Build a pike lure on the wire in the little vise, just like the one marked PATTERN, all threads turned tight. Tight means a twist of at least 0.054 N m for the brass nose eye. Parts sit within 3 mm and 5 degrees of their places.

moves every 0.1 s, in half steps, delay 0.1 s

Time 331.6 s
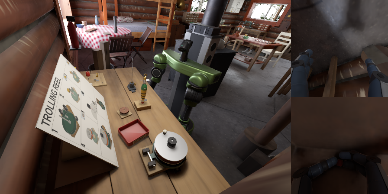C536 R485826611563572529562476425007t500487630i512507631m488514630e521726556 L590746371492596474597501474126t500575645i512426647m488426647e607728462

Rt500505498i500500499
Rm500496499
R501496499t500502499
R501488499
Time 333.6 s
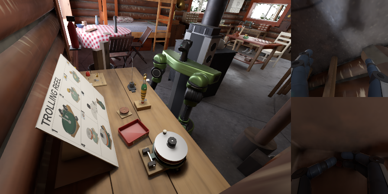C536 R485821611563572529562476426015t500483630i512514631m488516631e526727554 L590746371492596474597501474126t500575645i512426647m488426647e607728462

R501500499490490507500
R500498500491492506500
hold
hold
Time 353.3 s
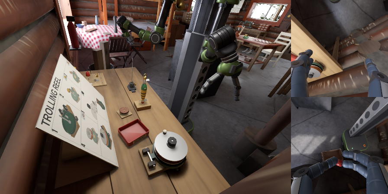C536 R473590597553585500541475412009t500488630i512515635m488513631e529558552 L590575371492596474597501474126t500575645i512426647m488426647e606559461

R503468500e501458499 L501470501e503458506
R501480501e500474500 L501480501e501472504
hold
hold
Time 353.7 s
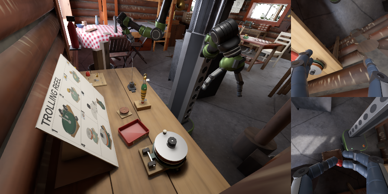C536 R473587597553585500541475412009t500488630i512515635m488513631e529553552 L590571371493596474597501474126t500575645i512426647m488426647e607553462

hold
hold
B503506500
L503498500 B508519500
B514534500
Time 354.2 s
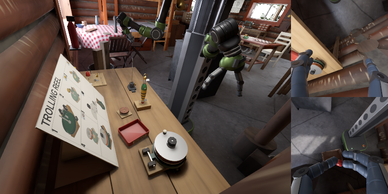C536 R473587596553585500541474412009t500488630i512515635m488513631e530553548 L590570370493596474597500474126t500575645i512426647m488426647e607553459

R504492487 B519545500
B521550500
B520549499
B517541499
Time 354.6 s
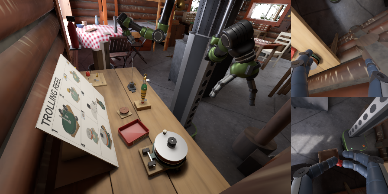C536 R477586574553585501541475412009t500488630i512515635m488513631e534553527 L595571348492596474597501474126t500575645i512426647m488426647e611553437

B512528500
B506513500
hold
hold
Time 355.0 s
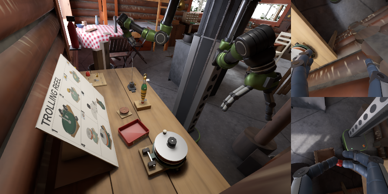C536 R479586563553585501541475412009t500488630i512515635m488513631e535553519 L596571337492596475597501474126t500575645i512426647m488426647e613553430

hold
hold
R503496492500500500500
hold
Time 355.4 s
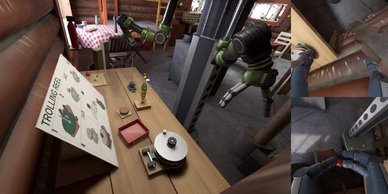C536 R479587565553585500541475412009t500488630i512515635m488513631e535553519 L596570339492596474597500474126t500575645i512426647m488426647e612553430

hold
hold
hold
hold
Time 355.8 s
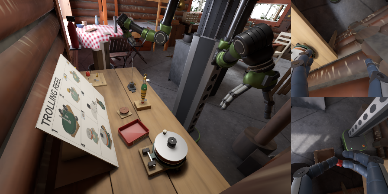C536 R479586565553585500541474412009t500488630i512515635m488513631e535553519 L596571338492596474597501474126t500575645i512426647m488426647e612553430

hold
hold
R503496500501498504500
R503494500504496510500
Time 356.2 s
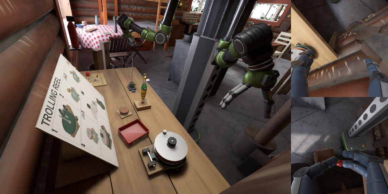C536 R479586565553585500540474412009t500488630i512515635m488513631e535553519 L596571338492596474597501474126t500575645i512426647m488426647e612553430

R504490499508494517500
R506486497511490526500
R507480493515486535500
R509476489520484543500
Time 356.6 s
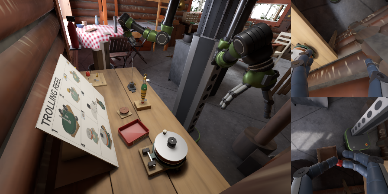C536 R479585565544590506546483413009t500488630i512515635m488513631e543553516 L596570338492596474597501474126t500575645i512426647m488426647e612553430

R509470472521482547500
R510466451518482547500
R510462419514484540500
R511460394507488533500
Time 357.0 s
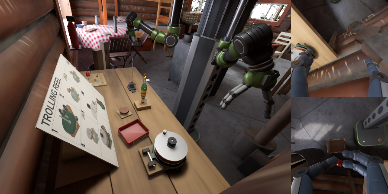C536 R479580559518596520557506418009t500488630i512515635m488513631e561553511 L596571338492596474597501474126t500575645i512426647m488426647e613553430

R511460377503490525500
R511462371498490521500
R511462369497490523500
R511464369496488521500
